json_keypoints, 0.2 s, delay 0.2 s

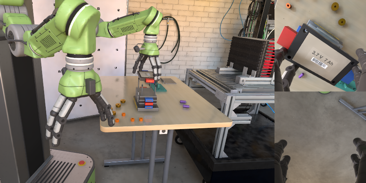R 411 -423 839, 0 0 -100, 61 79 0, 126, tips 18 -74 147, 18 74 147, -18 74 147, -18 -74 147. L 511 93 856, -1 0 -100, -76 65 0, 126, tips 19 78 145, 18 -70 147, -18 -52 152, -18 75 146. Base. Camera 606 -846 1099, -14 93 -33, 98 17 5
{"right": {"points": [411.2, -423.1, 959.3, 366.2, -480.8, 839.4, 455.9, -365.5, 839.3], "thumb": [18.4, -73.8, 146.7], "index": [18.4, 73.7, 146.7], "middle": [-18.4, 73.7, 146.7], "ring": [-18.4, -73.7, 146.7]}, "left": {"points": [511.3, 93.0, 975.8, 455.1, 140.0, 855.9, 566.1, 45.0, 855.6], "thumb": [18.6, 78.0, 145.2], "index": [18.4, -70.4, 147.2], "middle": [-18.4, -52.1, 151.9], "ring": [-18.4, 75.3, 145.6]}, "base": [0.0, 0.0, 0.000]}

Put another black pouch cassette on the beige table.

{"right": {"points": [410.6, -422.9, 959.6, 365.8, -480.6, 839.7, 455.4, -365.3, 839.6]}, "left": {"points": [517.3, 205.6, 978.8, 464.2, 250.0, 859.0, 569.0, 160.4, 858.6], "thumb": [18.6, 77.1, 145.0], "index": [18.4, -58.8, 150.3], "middle": [-18.4, -41.6, 152.7], "ring": [-18.4, 58.3, 150.7]}, "base": [0.2, 0.0, 0.000]}
